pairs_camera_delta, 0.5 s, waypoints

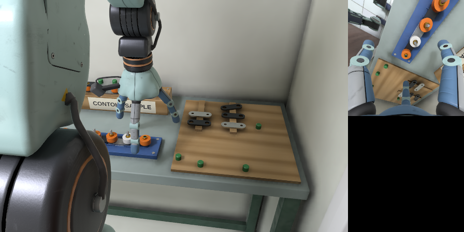R -71 22 681, 1 83 56, 14 -56 82, 142, tips 0 -81 147, 70 40 148, -70 40 147. Base. Camera 1326, -1 -82 -57

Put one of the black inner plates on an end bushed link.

position x=+17 y=-6 z=+9 grip=-20 thumb thumb_x=+0 thumb_y=+12 thumb_z=+0 index index_x=-11 index_y=-6 index_z=-1 middle middle_x=+11 middle_y=-6 middle_z=-1 | base forward=+0 left=+0 turn_left=+0.0
